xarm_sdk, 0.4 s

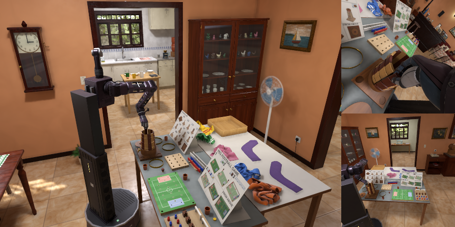R 345 -172 235, 3 4 -100, -40 -92 -5, 3, tips 14 34 104, 18 51 104, 4 49 102, -9 34 56, -18 33 50. Base. Camera -905 -1555 1127, 70 61 -38, 65 -76 -2
arm.set_servo_cartesian([344.9, -172.0, 234.5, -177.4, -0.8, -23.5])
arm.set_gripper_position(35)
arm.move_thumb(14.3, 34.2, 104.3)
arm.move_index(18.2, 51.0, 104.0)
arm.move_middle(3.6, 49.3, 102.3)
arm.move_ring(-8.6, 33.5, 55.8)
arm.move_little(-18.1, 33.2, 50.3)
base.move(0.0, 0.0, 0.0)

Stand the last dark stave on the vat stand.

arm.set_servo_cartesian([342.1, -178.3, 234.8, -177.4, -0.8, -23.5])
arm.set_gripper_position(0)
arm.move_thumb(14.6, 49.2, 98.3)
arm.move_index(17.8, 43.4, 101.5)
arm.move_middle(3.4, 44.1, 100.2)
arm.move_ring(-8.6, 33.6, 55.8)
arm.move_little(-17.8, 32.8, 50.9)
base.move(0.1, -0.1, 0.0)
